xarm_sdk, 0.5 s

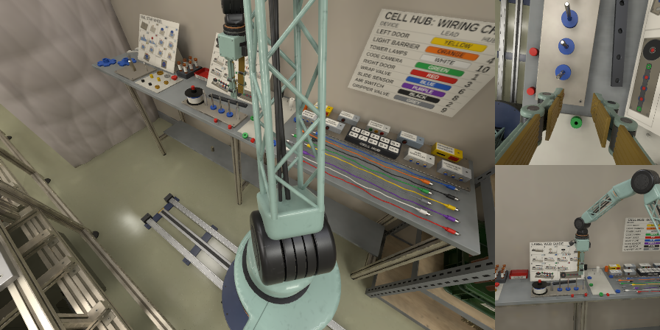R 563 -508 145, 1 0 -100, 2 -100 0, 46. Base. Camera 25 148 612, 37 -51 -77, -81 -59 0
arm.set_servo_cartesian([562.8, -508.5, 145.4, 179.9, -0.4, 1.0])
arm.set_gripper_position(224)
base.move(0.0, 0.0, 0.0)

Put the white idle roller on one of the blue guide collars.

arm.set_servo_cartesian([484.3, -607.3, 130.4, 179.8, 0.0, 0.9])
base.move(0.2, 0.0, 0.0)
